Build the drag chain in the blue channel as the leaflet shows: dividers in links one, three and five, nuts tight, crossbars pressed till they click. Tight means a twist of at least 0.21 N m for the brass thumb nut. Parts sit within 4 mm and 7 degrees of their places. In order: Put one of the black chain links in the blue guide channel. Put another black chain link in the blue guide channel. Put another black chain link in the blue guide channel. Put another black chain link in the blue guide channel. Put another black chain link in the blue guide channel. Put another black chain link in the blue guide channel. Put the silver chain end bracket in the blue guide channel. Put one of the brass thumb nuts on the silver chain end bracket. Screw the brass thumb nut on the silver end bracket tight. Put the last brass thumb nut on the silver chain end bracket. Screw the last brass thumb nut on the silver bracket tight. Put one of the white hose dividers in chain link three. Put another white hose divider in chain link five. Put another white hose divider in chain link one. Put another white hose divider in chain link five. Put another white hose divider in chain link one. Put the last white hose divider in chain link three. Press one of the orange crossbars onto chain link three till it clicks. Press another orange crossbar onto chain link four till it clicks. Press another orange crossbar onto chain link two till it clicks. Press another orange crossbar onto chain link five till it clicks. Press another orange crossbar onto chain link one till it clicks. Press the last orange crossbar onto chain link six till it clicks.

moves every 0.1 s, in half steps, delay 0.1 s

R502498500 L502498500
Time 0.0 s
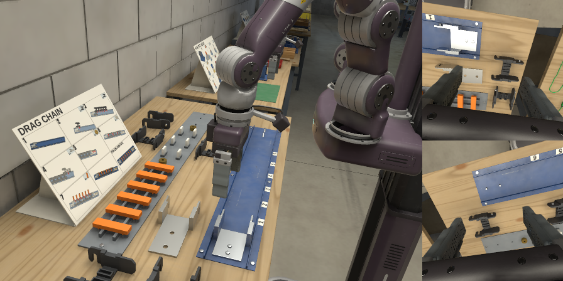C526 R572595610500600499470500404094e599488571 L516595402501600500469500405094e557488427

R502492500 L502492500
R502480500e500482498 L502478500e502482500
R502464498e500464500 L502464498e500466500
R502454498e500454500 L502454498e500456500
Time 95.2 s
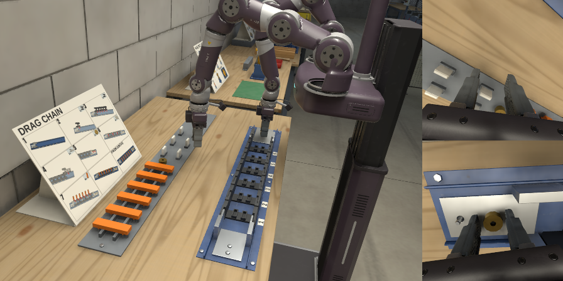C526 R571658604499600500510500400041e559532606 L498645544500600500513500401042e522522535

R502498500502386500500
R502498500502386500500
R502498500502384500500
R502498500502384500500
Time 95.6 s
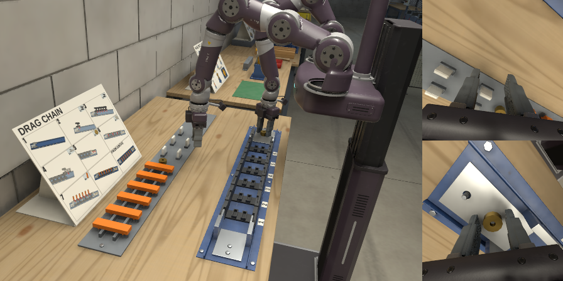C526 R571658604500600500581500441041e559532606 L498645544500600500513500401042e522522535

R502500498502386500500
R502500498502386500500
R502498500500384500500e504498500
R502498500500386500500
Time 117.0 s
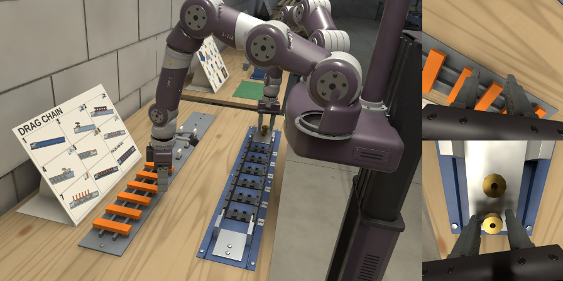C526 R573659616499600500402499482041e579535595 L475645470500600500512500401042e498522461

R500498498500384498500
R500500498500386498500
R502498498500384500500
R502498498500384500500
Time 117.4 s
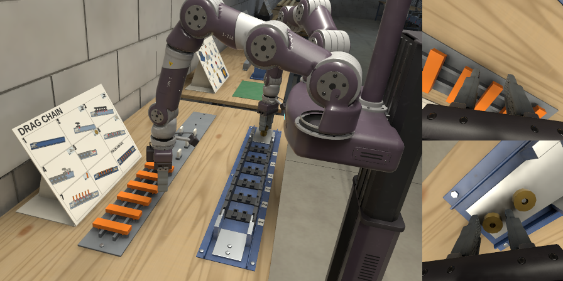C526 R573659616500600500449500414041e579535595 L475645470500600500512500401042e498522461

R502498498502386500500
R500498496502386500500
R500496496500386498500
R500498498500386498500
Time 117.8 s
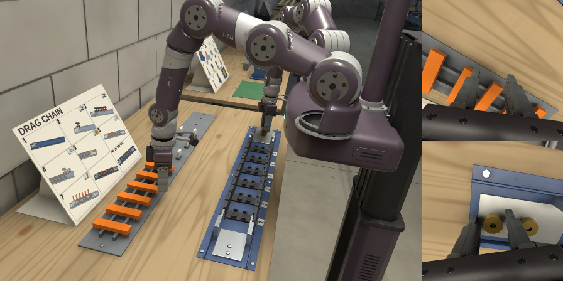C526 R573659616499600500530500405041e579535594 L475645470500600500512500401042e498522461

R502498498502384500500
R502498498502386500500
R502496498500412500500
R500498498500454500500
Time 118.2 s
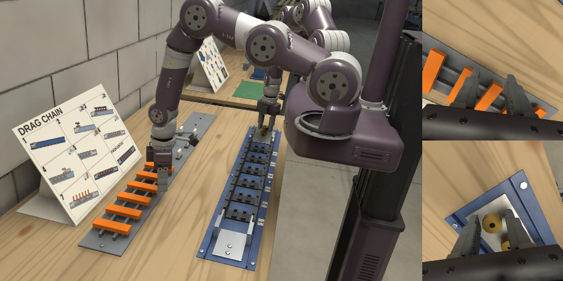C526 R573658616500600500591500458041e579535594 L475645470500600500512500401042e498522461

hold
hold
hold
hold
hold
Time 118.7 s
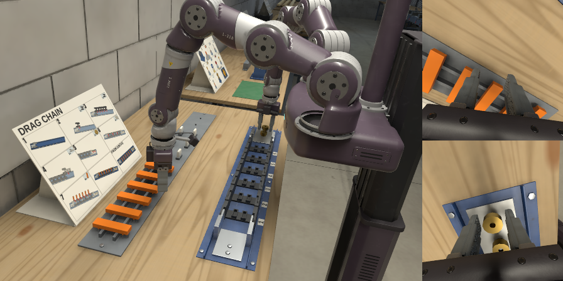C526 R573659616500600500595500468041e579535594 L475645470500600500512500401042e498522461

R502496496
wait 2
R500498498
hold
R500498498500500500460
hold
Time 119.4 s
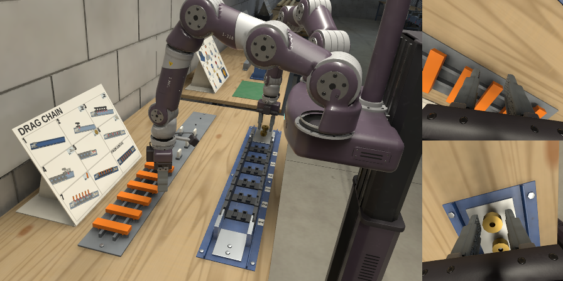C526 R573658616500600500595500468037e579535594 L475645470500600500512500401042e498522461

hold
hold
R502498498500508500500
R502498498500546500500
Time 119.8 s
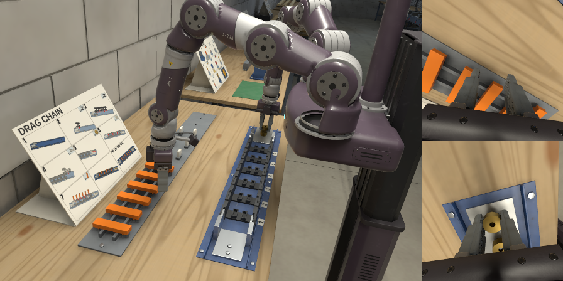C526 R573658616500600500594500466027e579535594 L475645470500600500512500401042e498522461

R502498498500588500500
R502498498500610500500
R502498498500614500500
R502496496500614502500
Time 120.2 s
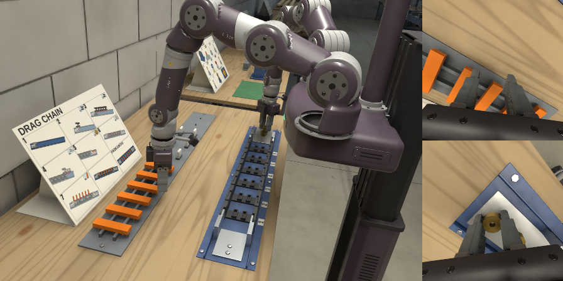C526 R573658616500600500548500412027e579535594 L475645470500600500512500401042e498522461

R502496496500616502500
R502496496500616502500
R502496496500614502500
R502496496500614502500
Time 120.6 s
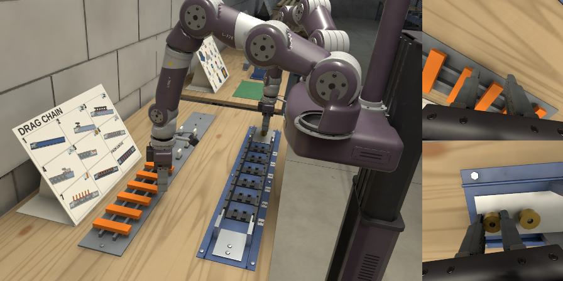C526 R573658616500600500466500406027e579535594 L475645470500600500512500401042e498522461

R502496496500614502500
R502496496500614502500
R502496494500614502500
R502496494500616502500
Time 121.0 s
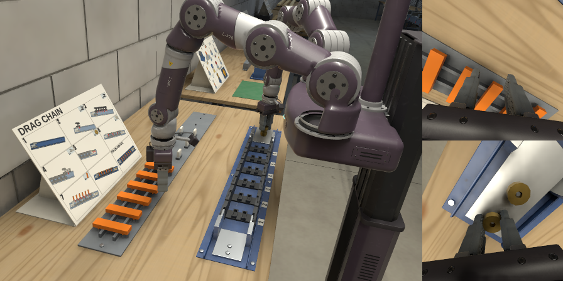C526 R573658616500600501407500463027e579535594 L475645470500600500512500401042e498522461

R500496494498616502500
R500496494498614502500
R500496494500614502500
R500496494500614502500
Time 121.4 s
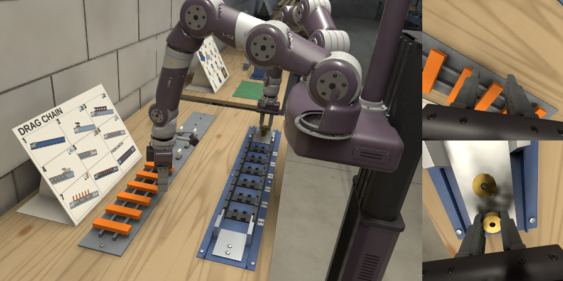C526 R573659616501600500411500545027e578535594 L475645470500600500512500401042e498522461

R500496494500614502500
R500496494500616502500
R500496496500616504500
R500496496502614502500
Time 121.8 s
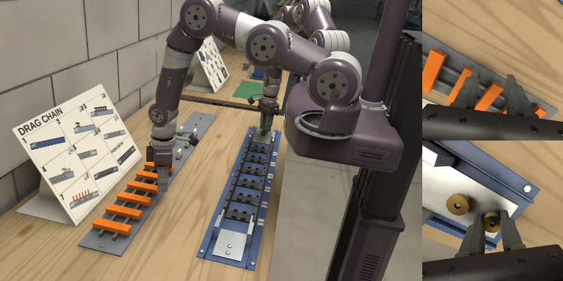C526 R573659616500600500474500597027e579535595 L475645470500600500512500401042e498522461

R500496496502614502500
R498496496502614502500
R500496496500614502500
R500496496500614502500
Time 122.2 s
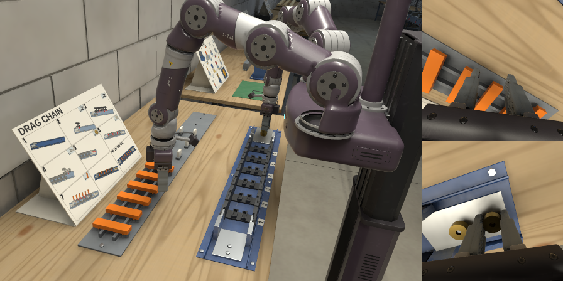C526 R573659616500600500555500583027e579535595 L475645470500600500512500401042e498522461

R500496496500606500500
R500496498500568500500
hold
hold
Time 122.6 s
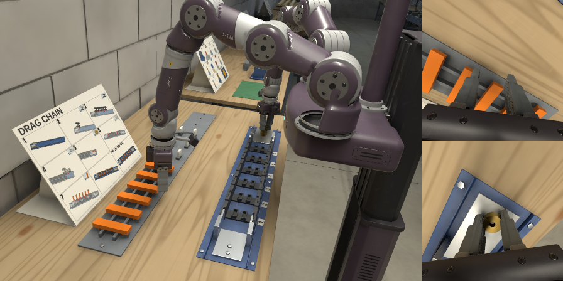C526 R573659616500600500589500546027e579535595 L475645470500600500512500401042e498522461

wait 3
R500494498
hold
hold
R500494498500500500514
hold
hold
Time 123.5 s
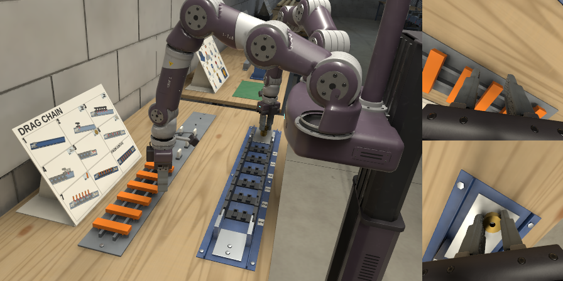C526 R573658616500600500589500546040e579534595 L475645470500600500512500401042e498522461

hold
R502498498500476500500
R502498498500430500500
R500498498500398500500
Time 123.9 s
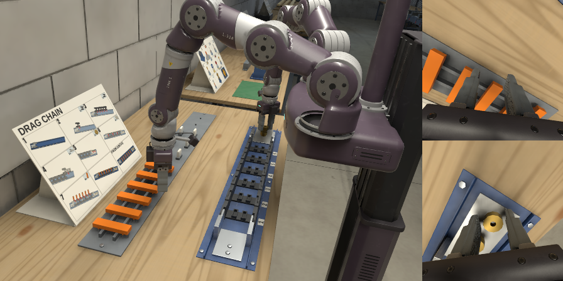C526 R573658616500600500582500558041e579534595 L475645470500600500512500401042e498522461

R500498496502388500500
R500498496502384500500
R502498498500384500500
R502498498500384500500
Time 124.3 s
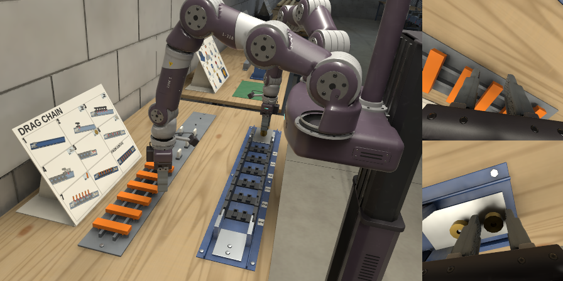C526 R573658616500600501512499599041e579534595 L475645470500600500512500401042e498522461

R502498498500386500500
R500496498500386498500
R500496498500384498500
R502498498500384500500
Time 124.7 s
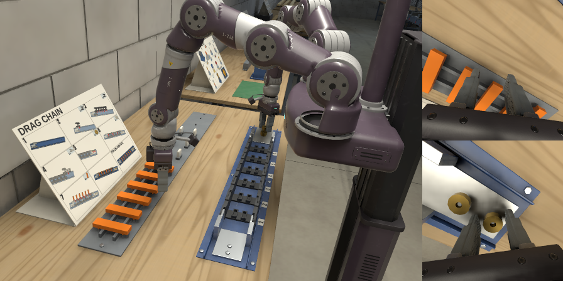C526 R573658616500600500434500575041e578534594 L475645470500600500512500401042e498522461

R502498496500386500500
R502498498500386498500
R500498498500386498500
R500498498500386500500
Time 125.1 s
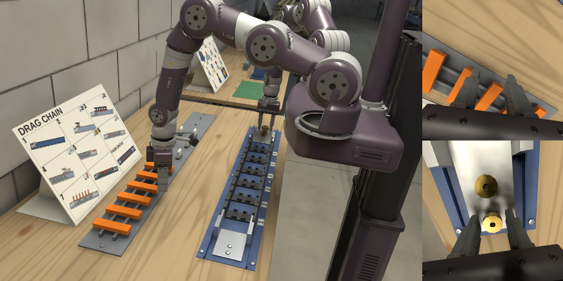C526 R573658616500600500400500500041e579534594 L475645470500600500512500401042e498522461

R502498496500386500500
R502498498500386500500
R502498498500384500500
R500498498502386498500
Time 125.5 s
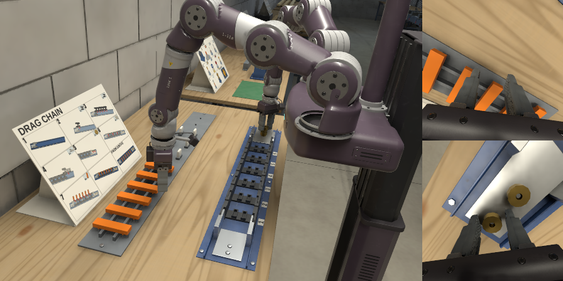C526 R573658616499600500433499426041e579535594 L475645470500600500512500401042e498522461

R500496498502386498500
R500496496500384500500
R502498498500386500500
R502498498500386500500
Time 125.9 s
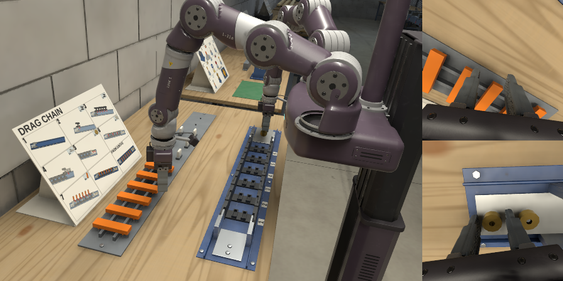C526 R573658616500600500512500401041e579534594 L475645470500600500512500401042e498522461

R502498498502386498500
R502498498502384498500
R500498496500386500500
R500498498500412500500
